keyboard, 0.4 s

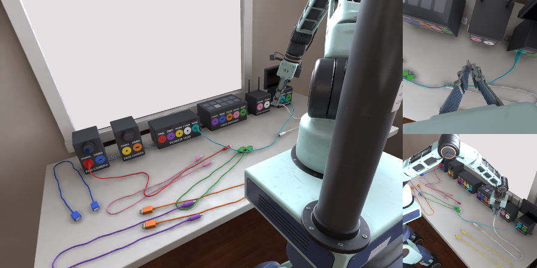R 293 418 968, -23 96 14, 53 0 85, 10. Base. Camera 1303, -5 50 87, 100 10 0

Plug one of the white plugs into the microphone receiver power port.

> d11 f13 w36 e26 x10
